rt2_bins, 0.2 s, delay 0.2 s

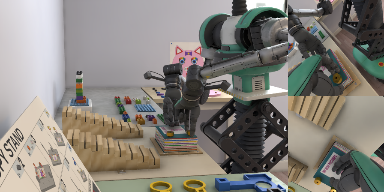R 365 156 94, 14 93 -35, 0 -35 -94, 14, tips 15 32 124, 21 61 125, 4 61 125, -13 62 121, -28 64 110. L 315 254 75, 1 1 -100, 13 99 1, 31, tips 15 -24 124, 24 -69 125, 6 -70 125, -10 -40 64, -21 -39 59. Base. Camera 664 1334 391, -17 -97 -17, -99 17 1

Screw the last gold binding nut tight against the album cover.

0 128 128 128 128 128 128 207 128 128 128 128 128 128 128 128 128 128 128 128 128 128 128 128 128 128 127 128 185 212 128 120 128 128 130 128 128 131 128 128 128 128 128 128 128 128 128 128
